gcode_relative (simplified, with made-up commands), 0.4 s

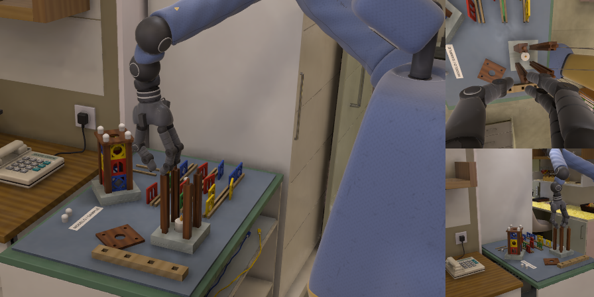R 694 9 241, -14 -3 -99, -98 -14 15, 23, tips 0 -23 177, 15 22 178, -15 22 178. Base. Camera -288 1128 930, 53 -75 -39, -81 -58 4

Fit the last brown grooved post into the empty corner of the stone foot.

G91 G1 X1.0 Y1.1 Z-19.5 A0.5 B1.0 C4.9 S23.3
